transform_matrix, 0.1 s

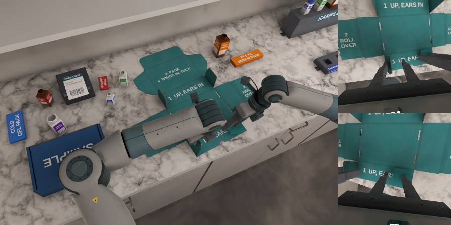R 610 -157 28, 9 26 -96, 18 -95 -24, 50. L 580 -12 64, 17 -15 -97, 19 -97 18, 50. Base. Camera 268 258 872, 47 -20 -86, -31 -95 5
right matrix: 0.978 0.185 0.095 0.610 0.155 -0.954 0.257 -0.157 0.138 -0.236 -0.962 0.028; gripper: 0.050
left matrix: 0.968 0.185 0.170 0.580 0.212 -0.965 -0.154 -0.012 0.136 0.185 -0.973 0.064; gripper: 0.050
base: 0.000 0.000 0.000

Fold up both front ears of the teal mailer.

right matrix: 0.979 0.184 0.092 0.610 0.155 -0.953 0.261 -0.155 0.136 -0.242 -0.961 0.025
left matrix: 0.967 0.184 0.178 0.584 0.217 -0.956 -0.195 -0.032 0.134 0.227 -0.965 0.049
